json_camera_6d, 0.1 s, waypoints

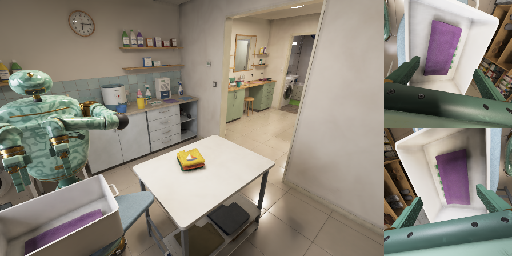R -665 227 699, 24 97 9, -56 7 82, 109. L -547 188 783, 23 97 7, 57 -7 -82, 108. Base. Camera 1637, -2 -92 -40
{"right": {"position": [-0.665, 0.227, 0.699], "rotation": [-0.791, 0.248, -0.559, -0.562, 0.067, 0.825], "gripper": 0.109}, "left": {"position": [-0.547, 0.188, 0.783], "rotation": [0.789, -0.234, 0.567, 0.567, -0.075, -0.820], "gripper": 0.108}, "base": [0.000, 0.000, 0.000]}

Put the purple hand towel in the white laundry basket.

{"right": {"position": [-0.672, 0.207, 0.698], "rotation": [-0.791, 0.248, -0.560, -0.557, 0.087, 0.826], "gripper": 0.109}, "left": {"position": [-0.555, 0.167, 0.783], "rotation": [0.790, -0.236, 0.566, 0.562, -0.091, -0.822], "gripper": 0.108}, "base": [0.000, 0.000, 0.000]}
